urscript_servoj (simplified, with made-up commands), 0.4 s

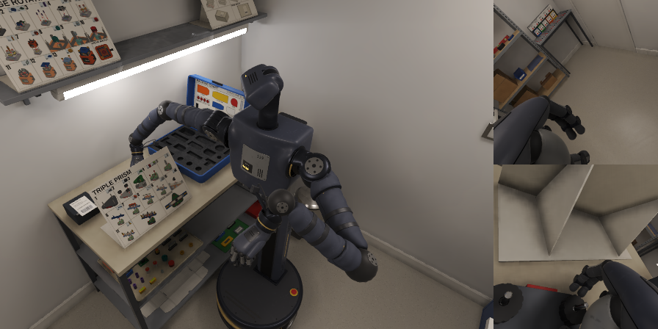R joints -25 84 -40 47 1 65 43, 200 -676 30, 0 0 -100, 68 74 0, 48, tips 15 15 124, 24 78 125, 6 78 125, -10 41 64, -22 40 58. L joints 58 54 -31 134 69 -100 41, 437 202 385, 0 0 -100, -94 34 0, 21, tips 15 -29 125, 24 -65 125, 7 -65 125, -10 -41 66, -21 -39 60. Torso joints 842. Base. Camera 869 522 1192, -62 -46 -64, -61 79 2
right: servoj([-0.4427, 1.4635, -0.7066, 0.8203, 0.0111, 1.1379, 0.7528])
right: rq_move(126)
right: set_thumb([0.015, 0.015, 0.124])
right: set_index([0.024, 0.078, 0.125])
right: set_middle([0.006, 0.078, 0.125])
right: set_ring([-0.010, 0.041, 0.064])
right: set_little([-0.022, 0.040, 0.058])
left: servoj([1.0072, 0.9342, -0.5387, 2.3316, 1.2105, -1.7482, 0.7150])
left: rq_move(198)
left: set_thumb([0.015, -0.029, 0.125])
left: set_index([0.024, -0.065, 0.125])
left: set_middle([0.007, -0.065, 0.125])
left: set_ring([-0.010, -0.041, 0.066])
left: set_little([-0.021, -0.039, 0.060])
set_torso([0.842])
set_base([0.000, 0.000, 0.0000])

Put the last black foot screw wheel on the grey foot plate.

right: servoj([-0.4991, 1.5227, -0.7157, 0.8629, 0.0912, 1.1481, 0.7330])
right: rq_move(127)
right: set_middle([0.006, 0.079, 0.125])
right: set_ring([-0.010, 0.041, 0.066])
right: set_little([-0.022, 0.040, 0.059])
left: servoj([1.0063, 0.9352, -0.5379, 2.3310, 1.2108, -1.7471, 0.7139])
left: set_thumb([0.015, -0.028, 0.125])
left: set_index([0.024, -0.066, 0.126])
left: set_little([-0.022, -0.039, 0.059])
set_base([0.000, 0.000, 0.0004])
